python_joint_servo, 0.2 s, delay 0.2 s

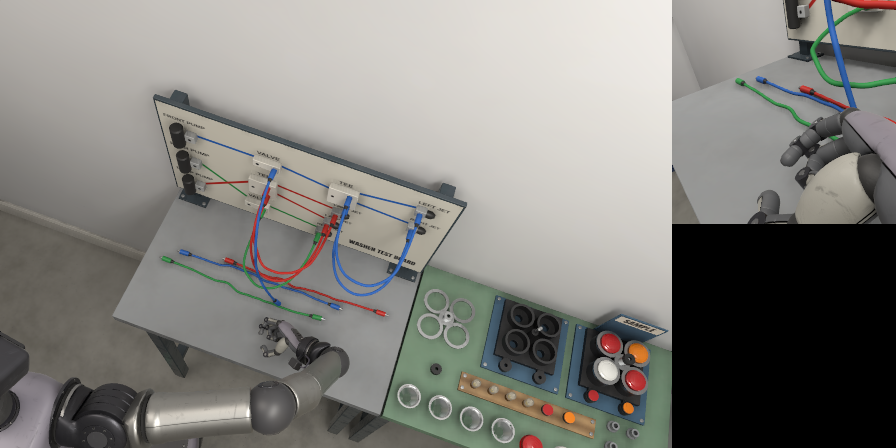R joints 136 75 -18 76 18 -74 -73, 324 -374 54, -28 79 -55, 94 33 0, 14, tips 14 21 91, 15 58 92, 5 37 62, -8 34 55. Torso joints 844. Base. Camera -23 -455 1443, 45 -3 -89, 15 -98 11
arm.servo_j([2.378, 1.312, -0.313, 1.323, 0.318, -1.298, -1.281])
arm.gripper.move(0.014)
arm.move_thumb(0.014, 0.021, 0.091)
arm.move_index(0.015, 0.058, 0.092)
arm.move_middle(0.005, 0.037, 0.062)
arm.move_ring(-0.008, 0.034, 0.055)
torso.move(0.844)
base.move(0.000, 0.000, 0.000)

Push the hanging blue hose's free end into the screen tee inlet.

arm.servo_j([2.668, 1.283, -0.629, 1.451, 0.769, -0.874, -1.392])
arm.move_middle(0.005, 0.037, 0.063)
